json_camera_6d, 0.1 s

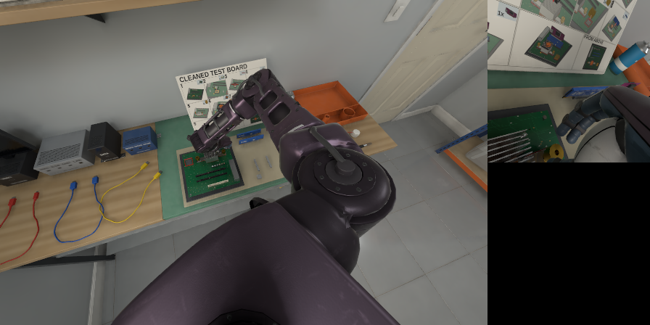R -97 -64 750, 1 47 88, 58 -72 38, 24, tips 14 21 104, 20 56 106, 6 58 106, -8 34 53, -18 33 48. Base. Head -42 62. Camera 703, 0 -47 -88
{"arm": {"position": [-0.097, -0.064, 0.750], "rotation": [-0.815, -0.509, 0.278, 0.580, -0.720, 0.381], "gripper": 0.024, "thumb": [0.014, 0.021, 0.104], "index": [0.020, 0.056, 0.106], "middle": [0.006, 0.058, 0.106], "ring": [-0.008, 0.034, 0.053], "little": [-0.018, 0.033, 0.048]}, "base": [0.000, 0.000, 0.000], "head": [-0.732, 1.077]}

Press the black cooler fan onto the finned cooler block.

{"arm": {"position": [-0.097, -0.070, 0.737], "rotation": [-0.815, -0.508, 0.277, 0.579, -0.720, 0.384], "gripper": 0.022, "thumb": [0.013, 0.022, 0.104], "index": [0.020, 0.056, 0.106], "middle": [0.005, 0.057, 0.106], "ring": [-0.008, 0.034, 0.054], "little": [-0.018, 0.033, 0.048]}, "base": [0.000, 0.000, 0.000], "head": [-0.731, 1.077]}
